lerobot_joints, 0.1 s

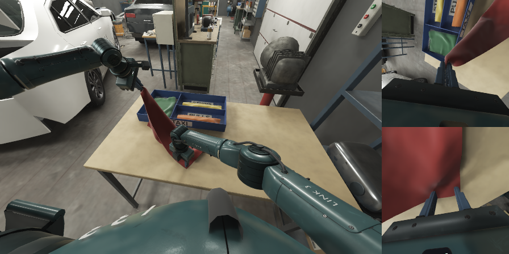R joints 61 -18 -96 36 -111 70 87, 463 118 17, 1 0 -100, -47 -88 0, 43. L joints 97 57 -96 90 73 -61 -52, 618 332 326, 57 1 -82, -82 0 -57, 4. Torso joints 499. Base. Head 10 45. Camera 109 14 629, 70 12 -71, 17 -98 0
{"right_j1.pos": 61.0, "right_j2.pos": -18.4, "right_j3.pos": -95.9, "right_j4.pos": 35.9, "right_j5.pos": -110.7, "right_j6.pos": 70.3, "right_j7.pos": 87.5, "right_grip.pos": 39, "left_j1.pos": 97.3, "left_j2.pos": 56.6, "left_j3.pos": -96.2, "left_j4.pos": 89.5, "left_j5.pos": 73.0, "left_j6.pos": -61.3, "left_j7.pos": -51.7, "left_grip.pos": 4, "t1.pos": 498.6, "forward.pos": 0.0, "left.pos": 0.0, "turn_left.pos": 0.0, "pan.pos": 10.0, "tilt.pos": 45.0}

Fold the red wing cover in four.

{"right_j1.pos": 60.8, "right_j2.pos": -18.5, "right_j3.pos": -95.9, "right_j4.pos": 35.5, "right_j5.pos": -110.6, "right_j6.pos": 70.1, "right_j7.pos": 87.3, "right_grip.pos": 39, "left_j1.pos": 97.3, "left_j2.pos": 56.5, "left_j3.pos": -96.2, "left_j4.pos": 89.5, "left_j5.pos": 73.1, "left_j6.pos": -61.3, "left_j7.pos": -51.8, "left_grip.pos": 2, "t1.pos": 498.6, "forward.pos": 0.1, "left.pos": 0.1, "turn_left.pos": 0.0, "pan.pos": 10.0, "tilt.pos": 45.0}
